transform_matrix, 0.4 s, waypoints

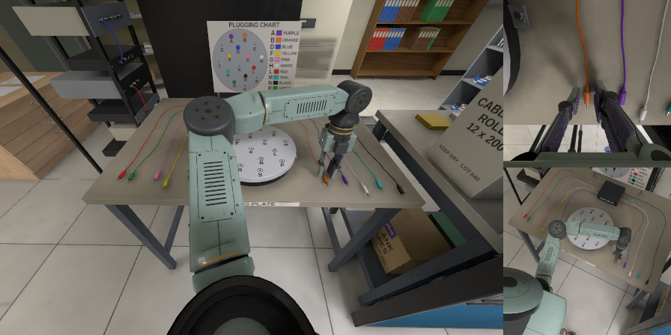R 636 -313 852, -10 2 -99, -14 -99 0, 24. Base. Camera 237 -10 1303, 70 -9 -71, -12 -99 0
matrix: 0.985 -0.140 -0.103 0.636 -0.139 -0.990 0.016 -0.313 -0.105 -0.002 -0.995 0.852; gripper: 0.024
base: 0.000 0.000 0.000

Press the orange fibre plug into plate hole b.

matrix: 0.985 -0.140 -0.103 0.636 -0.139 -0.990 0.015 -0.313 -0.104 0.000 -0.995 0.837
